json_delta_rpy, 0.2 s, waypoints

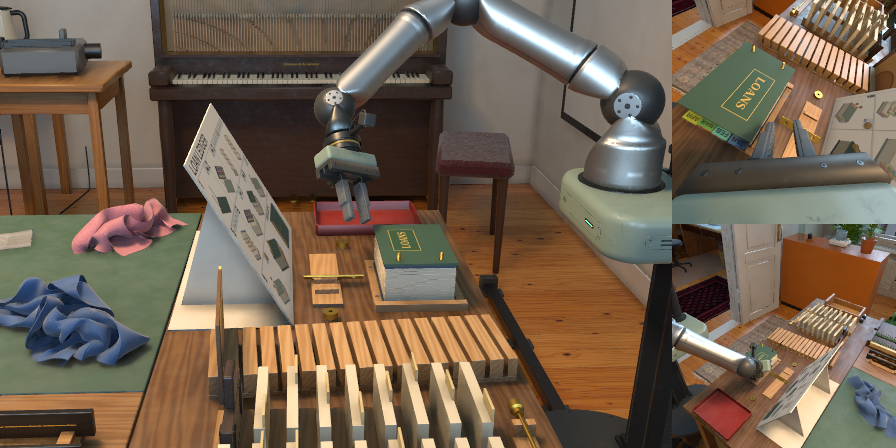R 580 162 110, -14 70 -70, 83 47 31, 25. Base. Camera 689 1434 575, -5 -93 -35, -100 6 1

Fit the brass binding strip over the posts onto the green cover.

{"arm": {"position": {"x": 8.2, "y": 10.9, "z": -13.6}, "rotation": {"roll": -5.8, "pitch": -15.1, "yaw": 14.1}, "grip": 0.22}, "base": {"forward": 0.0, "left": 0.5, "turn_left": 0.0}}
